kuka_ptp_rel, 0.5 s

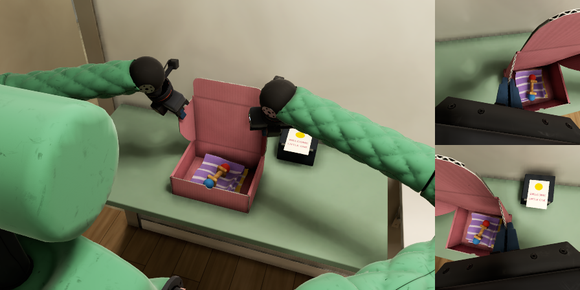R joints 80 53 -79 123 62 -77 52, 746 -177 1013, 49 14 -86, 31 -95 2, 2. L joints 80 43 -78 119 61 -79 50, 760 78 1013, 47 -19 -86, -42 -91 -2, 2. Torso joints 650. Base. Camera -92 -261 1689, 73 19 -66, 26 -97 0

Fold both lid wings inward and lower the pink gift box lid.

R: PTP_REL {A1 -3.58, A2 -4.08, A3 -4.08, A4 8.54, A5 -25.85, A6 -12.27, A7 33.22}
R: GRIP(0.0)
L: PTP_REL {A1 -3.77, A2 -3.78, A3 -3.95, A4 8.36, A5 -25.62, A6 -11.84, A7 32.35}
L: GRIP(0.0)
SET_torso({t1 1.7})
